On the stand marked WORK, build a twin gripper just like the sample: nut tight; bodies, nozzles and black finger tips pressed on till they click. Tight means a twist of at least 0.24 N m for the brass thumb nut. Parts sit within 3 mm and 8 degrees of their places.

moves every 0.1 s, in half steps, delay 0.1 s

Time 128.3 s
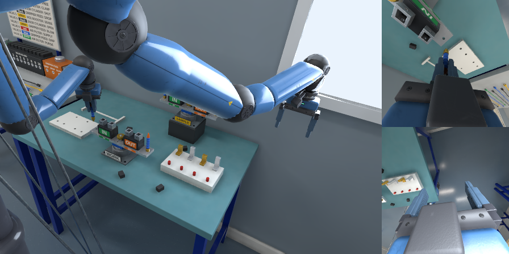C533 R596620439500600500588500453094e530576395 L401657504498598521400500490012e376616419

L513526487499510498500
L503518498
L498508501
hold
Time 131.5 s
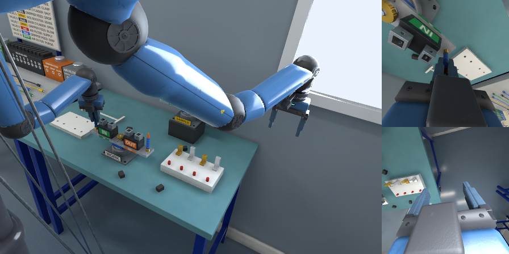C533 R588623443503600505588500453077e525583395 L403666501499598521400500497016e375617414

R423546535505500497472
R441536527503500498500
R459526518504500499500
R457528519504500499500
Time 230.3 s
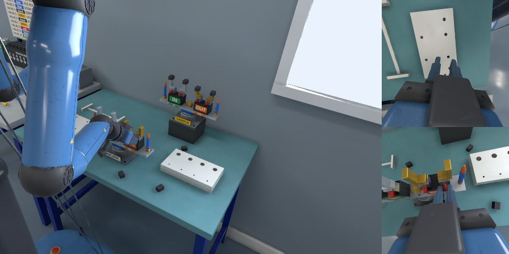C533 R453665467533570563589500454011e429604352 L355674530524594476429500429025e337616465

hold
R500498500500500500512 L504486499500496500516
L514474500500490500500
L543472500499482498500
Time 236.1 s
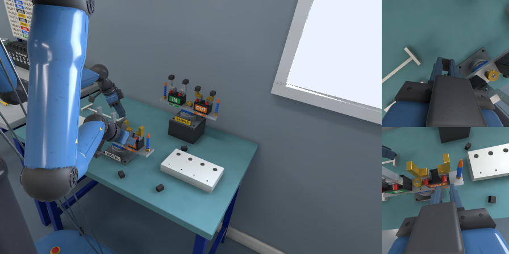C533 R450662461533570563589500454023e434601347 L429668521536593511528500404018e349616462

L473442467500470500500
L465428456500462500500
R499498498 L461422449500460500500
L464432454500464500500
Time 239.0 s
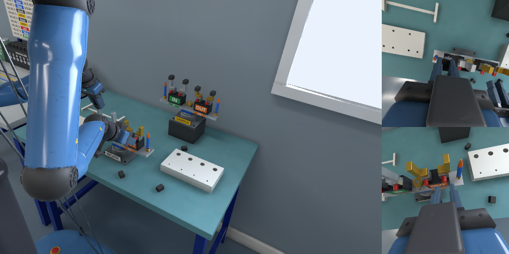C533 R450661461533570563589500454023e434601347 L411646498517593534589501454018e332617448

L501526502
L502530503
L502528503
hold
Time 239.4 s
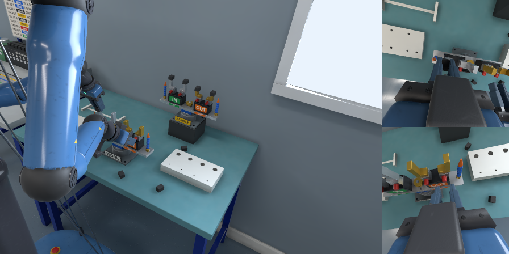C533 R450661461533570563589500454023e434600347 L411648498517592534589501454018e331617448

hold
L501516502
L500504500
L500502500
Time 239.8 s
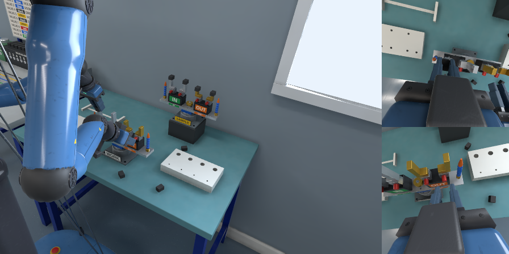C533 R450662461533570563589500454023e434601347 L411648498517592534589501454018e331617448

hold
L500502500
hold
R500498500500500500518 L500502500500500500512
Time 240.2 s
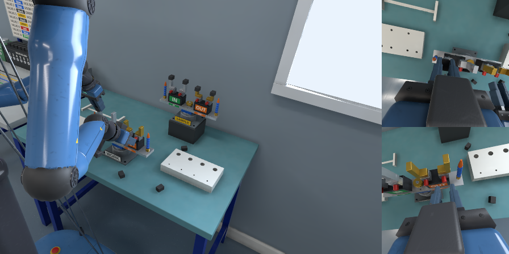C533 R450662461533570563589500454023e434601347 L411648498517593534589501454018e331617448

R501492502497504502500
R504482502493510504500
R510464508489520505500
R517454515484528508500
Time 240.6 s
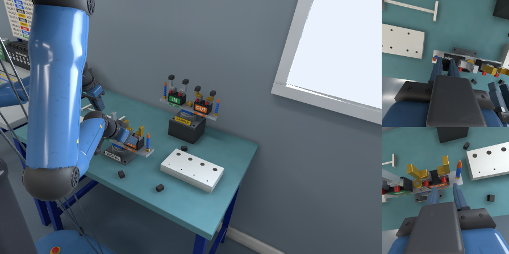C533 R451659461534572560587500451041e434601347 L411648498517593534589501454018e331617448

R524454525483532514500
R530460533483532514500
R526470531486524512500
R521482524491516508500
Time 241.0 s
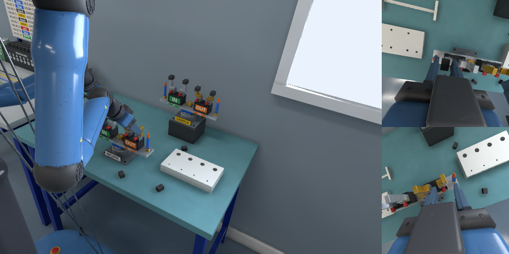C533 R456650466539582543574500432041e431609361 L411648498517593534589501454030e331617448

R523490523492516506500
R530494526493516507500 L502496499
R547504538491520511500 L501488497
R565518550489524512500 L498476497
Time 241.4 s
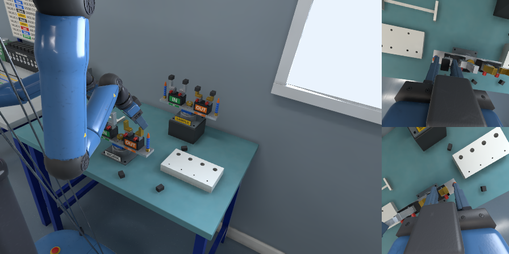C533 R461647472538586532565500424041e429614376 L411648498517593534589501454030e331617448

R577534557491524511500 L496464498
R582548553493520512500 L493456497498500501500
R574550542496514508500 L482462495
R561544529496510505500 L471472493498498501500
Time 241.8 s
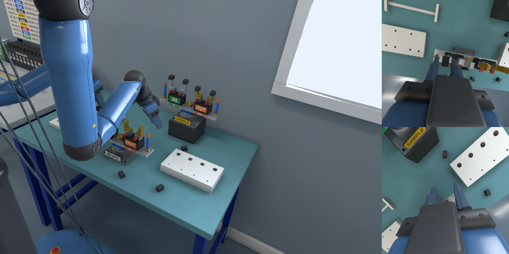C533 R477654484534592520551500414041e431618398 L410641497517593533589501454030e333617449

R541534518498506504500 L463480491498498501500
R531526513499504503500 L461484492
R537534519499506503500 L459486494498498501500
R550550527499508503500 L458486495
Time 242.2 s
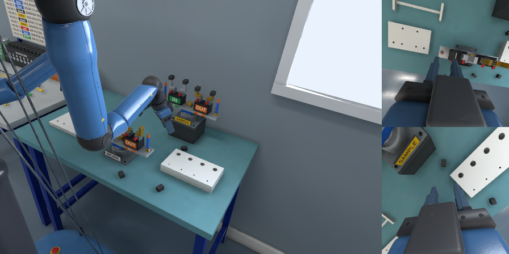C533 R488663489532594516546499411041e436617408 L403636495516593532589501454030e329617447

R565566531497512507500 L462492497497498502500
R570578532496516512500 L470500498
R557576527496520512500 L480510499
R538568518496520512500 L489518498
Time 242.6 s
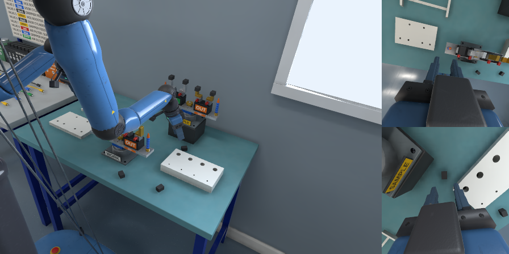C533 R501677495527596511537500407041e444614421 L394634494515594531590500456030e324616443

R518546509498516511500 L493512497
R506526501500512507500
R499512498499506503500
R497506499 L499500498
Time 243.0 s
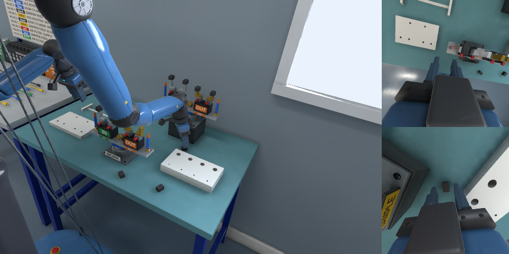C533 R507688498521598505525500403041e452610430 L393636494515594531590501456030e321616442

R498502501500500500500
hold
hold
hold
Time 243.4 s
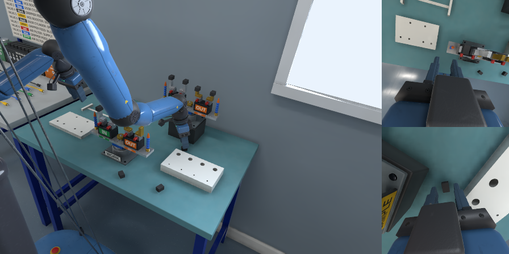C533 R507689498520598505525500403041e452610431 L393636494515594531590501456030e321616442

R500512500
R503526501
R503530501
R501526502
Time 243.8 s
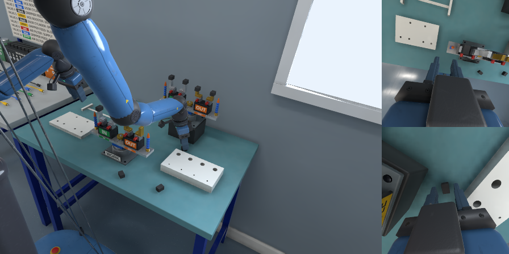C533 R507692498520598505525500403041e453609432 L393636494515594531590501456030e321616442

R500516500
hold
hold
R499498498500500500460
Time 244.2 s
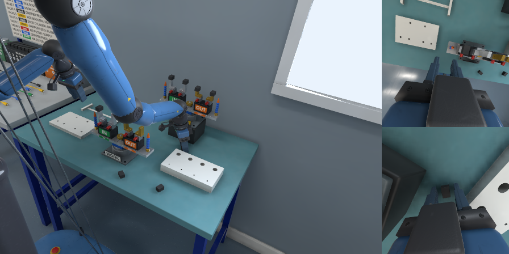C533 R507696498520598505525500403041e454608433 L393636494515594531590501456030e321616442

hold
hold
hold
hold
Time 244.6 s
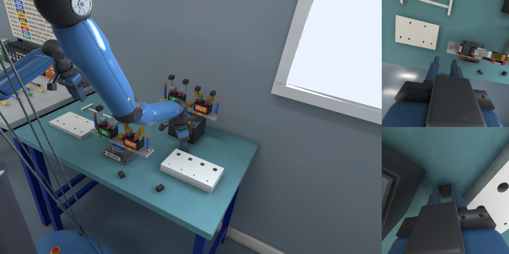C533 R507695498520598505525500403023e454608433 L393636494515594531590501456030e321616442

hold
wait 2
R500486500500498500500
R498470501500496500500
R491452504500492500500
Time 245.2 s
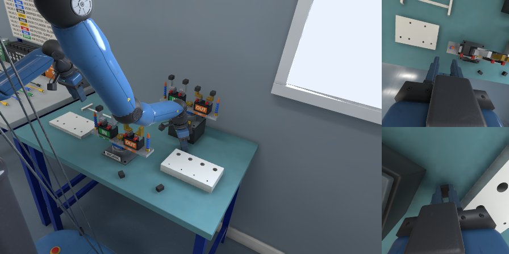C533 R507694498520598505525500403018e454609432 L393636494515594531590501456030e321616442

R480440506500486500500
R469442511500486500500
R463452513500486500500
R466464511500488500500
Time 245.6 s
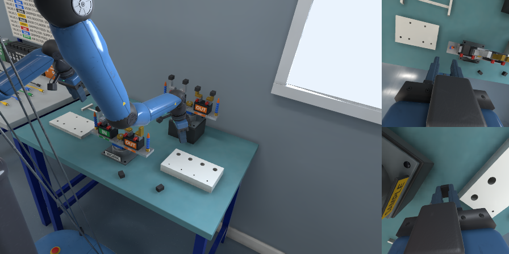C533 R503682499520598507533500406018e450611428 L393636494515594531590501456030e321616442

R470472513500490500500
R458462516498488501500
R446450520498484501500
R446450520501484502500
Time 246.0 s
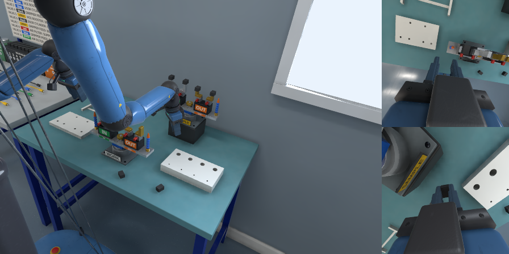C533 R495674503519598509542500409018e446612427 L393636494515594531590501456030e321616442

R452454518501486502500
R463466513500488500500
R471476510500490500500
R467486512498488501500
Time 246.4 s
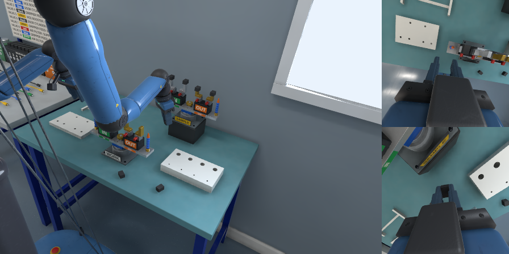C533 R484664506518598511552500415018e443613426 L393636494515594531590501456030e321616442

R464494515498484501500
R473508511500486500500
R488520503500492500500
R496516501
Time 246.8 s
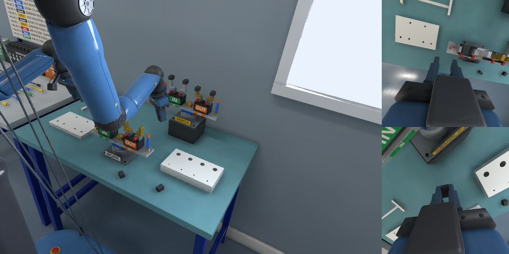C533 R477663509517598512560500420018e441613426 L393636494515594531590501456030e321616442

hold
hold
hold
B498498500
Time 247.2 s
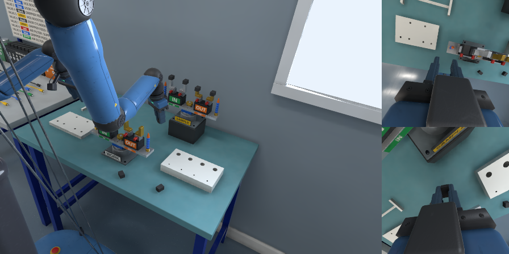C533 R477665509516598513561500421018e441613426 L393636494515594531590501456030e321616442

B494494500
B487488500
B480481500
R502496492503498501500 B474475500
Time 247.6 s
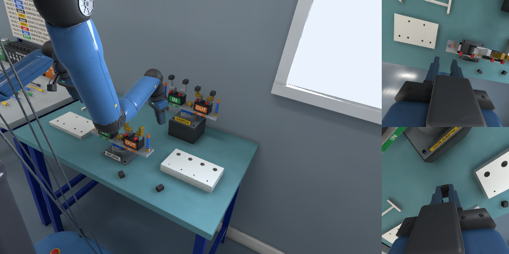C533 R478666506517598512561499421018e442613422 L393637492515594530590500456030e322616438

L503496491 B470471500
B467469500
B466467500
B466467500
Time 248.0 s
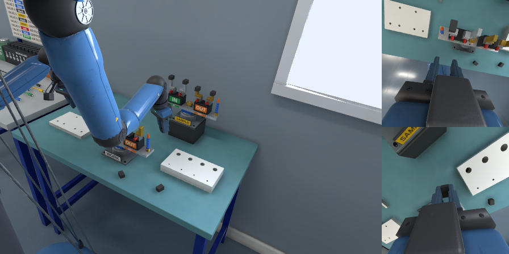C533 R483665488516598513562501422018e447613405 L399636473515594531590501456030e327616421

B467469500
B470472500
B474475500
B479480500
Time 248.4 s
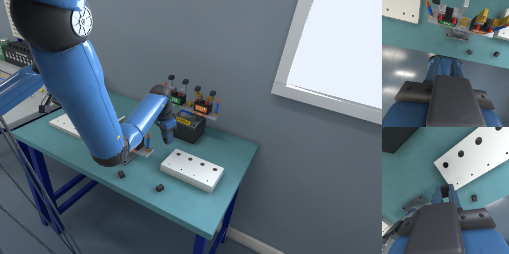C533 R488665468516598513562501422018e452613386 L404636454515594531590501456030e332616401

B486486500
B493492500
hold
hold
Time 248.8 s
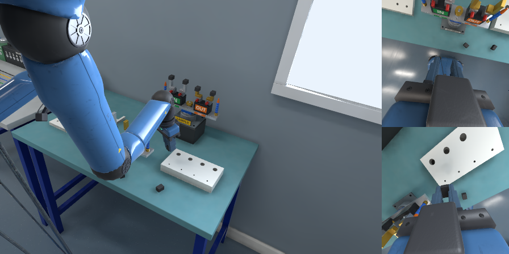C533 R491665459516598514562501422018e455613376 L407636444515594531590501456030e335616392

hold
hold
hold
hold
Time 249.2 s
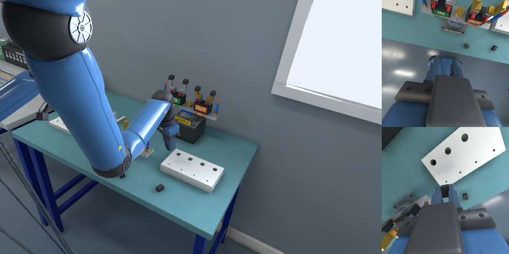C533 R491665460516598513562500422018e455613377 L407636446515594531590500456030e335616392

hold
hold
hold
hold
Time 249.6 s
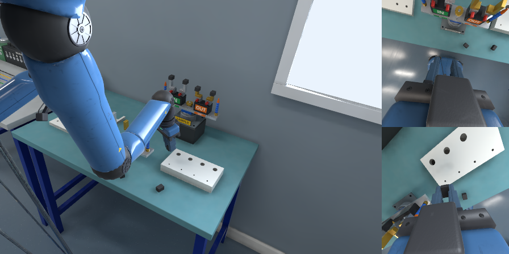C533 R491665459516598513562501422018e455613376 L407636445515594531590501456030e335616392

R497486499500496500500
R493470500500492500500
R478456507500488500500
R466448513500484500500
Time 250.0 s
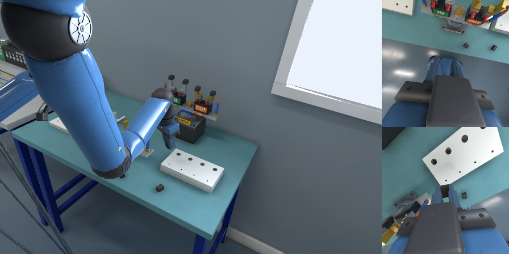C533 R490662460516598514564500424018e455613376 L407636445515594531590501456030e335616392

R464460515500486500500
R466474513500488500500
R460474515500486500500
R450468519500484500500
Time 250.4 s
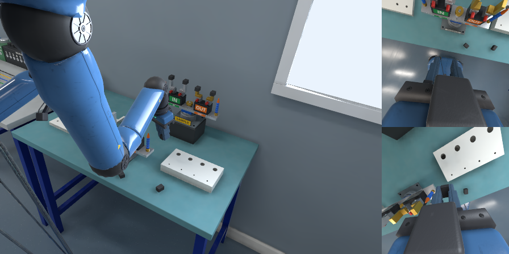C533 R483653463515598516572500431018e453613378 L407636445515594531590501456030e335616392

R442464522498484501500
R441464523498482501500
R452472518500486500500
R463482513501488502500
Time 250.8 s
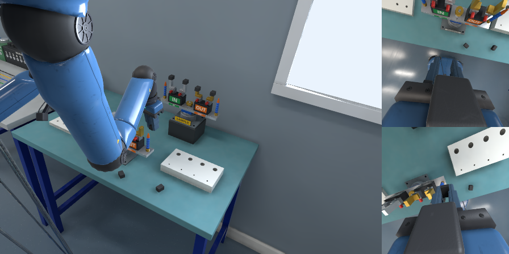C533 R470646467512598517581500441018e451612382 L407636445515594531590501456030e335616392

R464490515501486502500
R460498515500484500500
R469510511500486500500
R484522506500490500500
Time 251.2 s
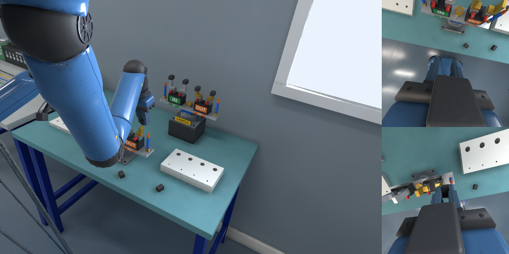C533 R462643471510598518586500450018e449611384 L407636445515594531590501456030e335616392

R496518501
R500508500
hold
hold
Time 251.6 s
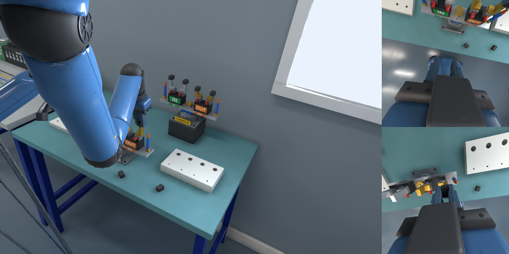C533 R460647471510598519589500453018e448611384 L407636445515594531590501456030e335616392

hold
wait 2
R499504498
R499508498500502500500
R500510500
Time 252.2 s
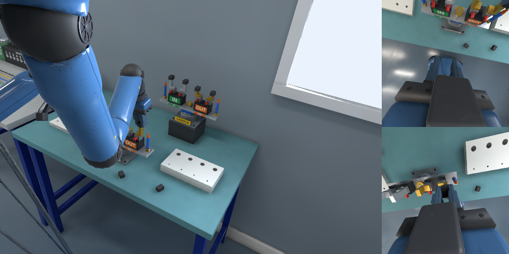C533 R460648471510598519588500453018e448611383 L407636445515594531590501456030e335616392

R500512500
R500516500
R500520500
R500526500
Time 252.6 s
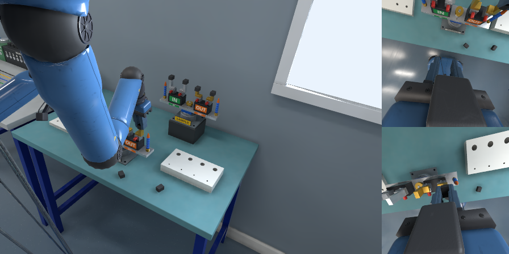C533 R460650471510598519588500453018e448611383 L407636445515594531590501456030e335616392

R501528502
R501532502
R501528502
R501530502
